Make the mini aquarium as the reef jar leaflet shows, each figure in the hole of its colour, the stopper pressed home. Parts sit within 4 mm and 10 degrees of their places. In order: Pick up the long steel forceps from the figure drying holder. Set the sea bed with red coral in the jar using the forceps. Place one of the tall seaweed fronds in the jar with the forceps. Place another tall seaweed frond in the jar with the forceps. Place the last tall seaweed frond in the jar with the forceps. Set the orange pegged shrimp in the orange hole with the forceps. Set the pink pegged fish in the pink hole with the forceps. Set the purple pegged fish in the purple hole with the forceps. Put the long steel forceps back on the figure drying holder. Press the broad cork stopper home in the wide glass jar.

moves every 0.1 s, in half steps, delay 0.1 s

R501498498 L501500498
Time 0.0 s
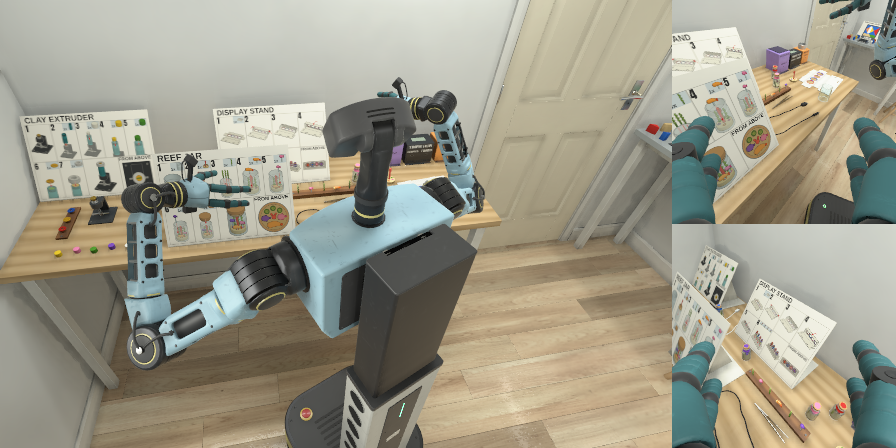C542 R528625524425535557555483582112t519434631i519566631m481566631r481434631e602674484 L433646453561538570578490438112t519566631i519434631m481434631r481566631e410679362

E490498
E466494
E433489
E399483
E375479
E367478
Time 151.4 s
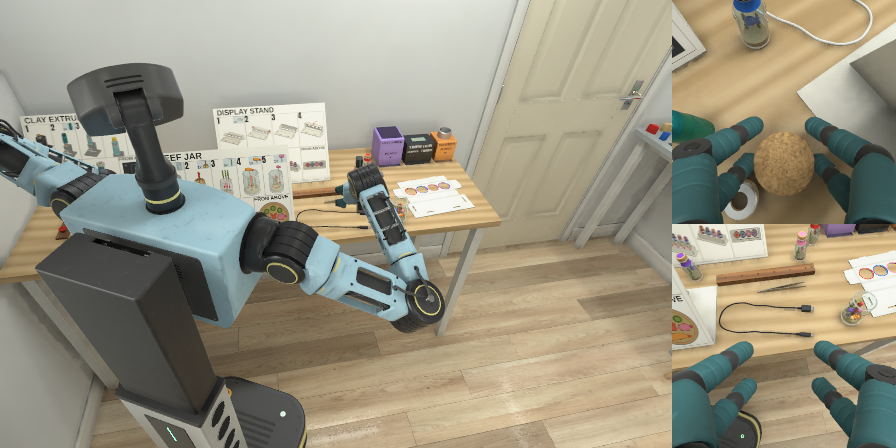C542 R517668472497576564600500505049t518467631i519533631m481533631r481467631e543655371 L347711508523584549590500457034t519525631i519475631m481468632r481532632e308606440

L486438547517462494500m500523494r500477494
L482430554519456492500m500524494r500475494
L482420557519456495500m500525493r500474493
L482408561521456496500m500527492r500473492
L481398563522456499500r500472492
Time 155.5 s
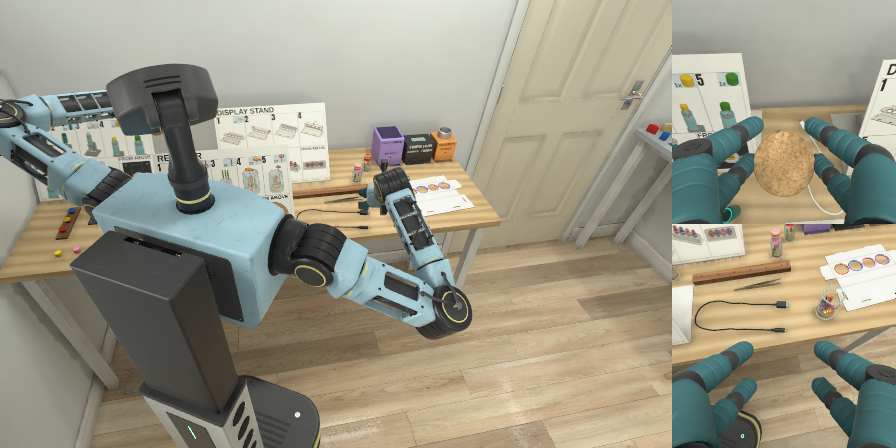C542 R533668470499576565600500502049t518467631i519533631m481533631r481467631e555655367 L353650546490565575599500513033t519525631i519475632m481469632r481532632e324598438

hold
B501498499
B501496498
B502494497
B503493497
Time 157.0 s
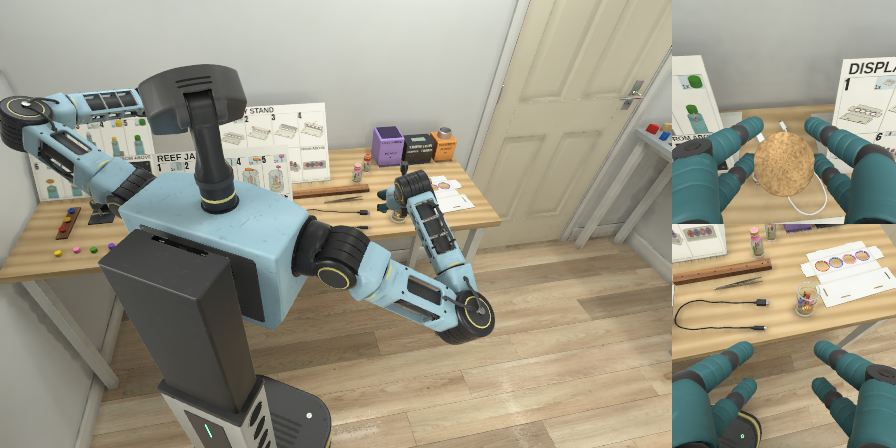C542 R546668468501576564600500499049t518467631i519533631m481533631r481467631e566655364 L368650548492565575599500511033t519525631i519475632m481469632r481532632e336598442

B502495498
B502496499
hold
hold
B500499499
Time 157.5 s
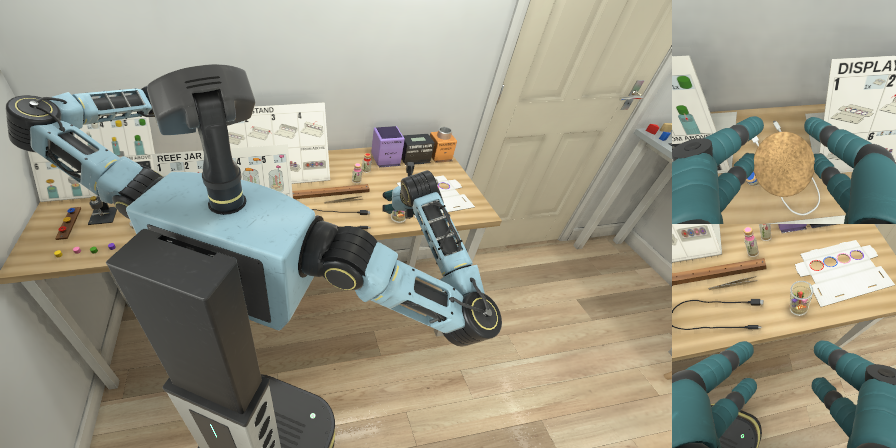C542 R550668467501576564600500498049t518467631i519533631m481533631r481467631e569655364 L373650549493565575599500510033t519525631i519475632m481469632r481532632e340598442

B501497498
B502495498
B502494498
B503493497
B503492497
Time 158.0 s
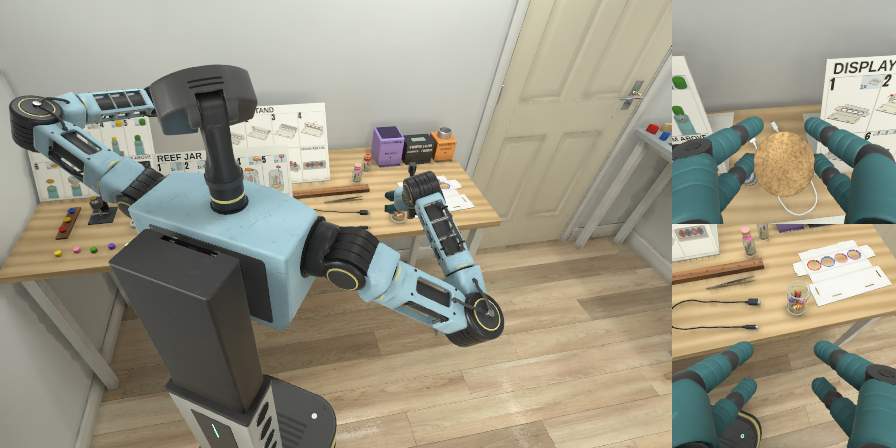C542 R552668467501576564600500498049t518467631i519533631m481533631r481467631e570655363 L375650549493565575600500509033t519525631i519475632m481469632r481532632e342598443

B504491497
B504490496
B504490496
B504490496
B504490496
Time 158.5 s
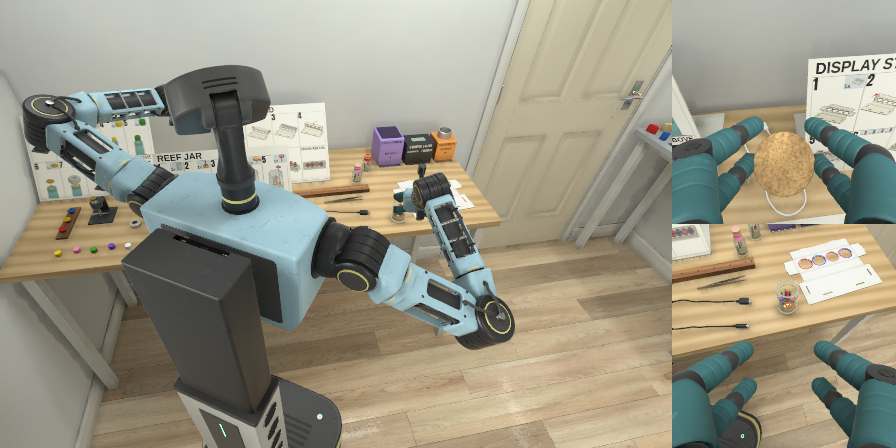C542 R558668465502576564600500496049t518467631i519533631m481533631r481467631e575655361 L382650550494565575600500508033t519525631i519475632m481469632r481532632e347598444

B504491496
B503492497
B503492497
B502493497
B502495498
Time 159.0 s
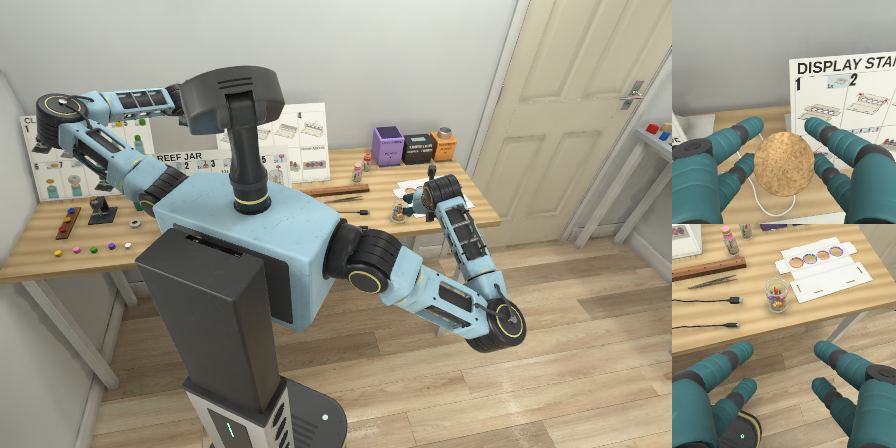C542 R564668464503576564600500495049t518467631i519533631m481533631r481467631e580655360 L389650551495565575600500507033t519525631i519475632m481469632r481532632e353598445

B502496499
hold
hold
B500499499
B501497498
